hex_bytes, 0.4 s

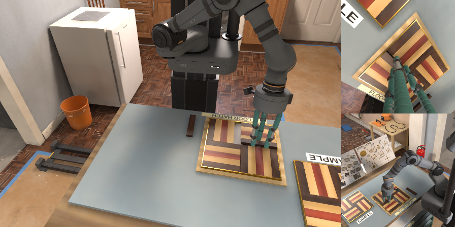R 288 621 586, -5 99 -15, -23 -16 -96, 35. Base. Camera 667, -2 64 77, 100 4 0

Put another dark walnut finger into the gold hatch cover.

7F382F8429808047FACC9800800800
